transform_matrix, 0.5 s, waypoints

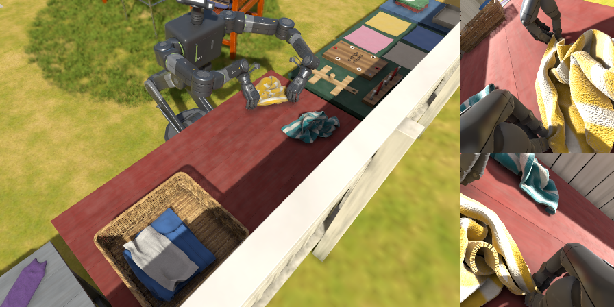R 454 19 796, 0 0 -100, 99 -17 0, 0, tips 16 37 125, 21 52 126, 6 51 127, -12 47 121, -27 49 109. L 566 212 797, 0 -1 -100, -4 100 -1, 0, tips 15 -39 125, 21 -53 126, 4 -49 126, -13 -47 122, -28 -49 109. Base. Camera 1209 -964 1951, -42 45 -79, 72 70 2
right matrix: 0.167 0.986 -0.002 0.454 0.986 -0.167 0.000 0.019 0.000 -0.002 -1.000 0.796; gripper: 0.000; thumb: 0.016 0.037 0.125; index: 0.021 0.052 0.126; middle: 0.006 0.051 0.127; ring: -0.012 0.047 0.121; little: -0.027 0.049 0.109
left matrix: -0.999 -0.038 -0.004 0.566 -0.038 0.999 -0.006 0.212 0.005 -0.006 -1.000 0.797; gripper: 0.000; thumb: 0.015 -0.039 0.125; index: 0.021 -0.053 0.126; middle: 0.004 -0.049 0.126; ring: -0.013 -0.047 0.122; little: -0.028 -0.049 0.109
base: 0.000 0.000 0.000

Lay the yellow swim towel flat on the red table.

right matrix: 0.168 0.986 -0.003 0.455 0.986 -0.168 0.001 0.019 0.000 -0.003 -1.000 0.810; thumb: 0.020 0.075 0.105; index: 0.019 0.031 0.116; middle: 0.005 0.037 0.119; ring: -0.012 0.048 0.121; little: -0.027 0.048 0.109
left matrix: -0.999 -0.038 -0.007 0.567 -0.038 0.999 -0.003 0.212 0.007 -0.003 -1.000 0.808; thumb: 0.020 -0.077 0.104; index: 0.019 -0.030 0.116; middle: 0.005 -0.037 0.120
